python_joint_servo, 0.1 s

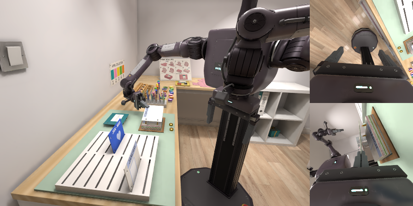R joints 68 78 -116 74 -60 89 -99, 313 -367 92, -1 99 -15, -16 -15 -98, 1. L joints 121 45 -115 117 -76 28 159, 397 161 222, -15 -10 -98, -1 -99 10, 110. Torso joints 718. Base. Camera 839 348 465, -59 -72 -36, -78 63 3
right.servo_j([1.186, 1.365, -2.020, 1.290, -1.053, 1.546, -1.720])
right.gripper.move(0.001)
left.servo_j([2.120, 0.784, -2.014, 2.040, -1.319, 0.495, 2.772])
left.gripper.move(0.110)
torso.move(0.718)
base.move(0.000, 0.000, 0.000)

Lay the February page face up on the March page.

right.servo_j([1.174, 1.362, -2.010, 1.285, -1.047, 1.542, -1.718])
right.gripper.move(0.000)
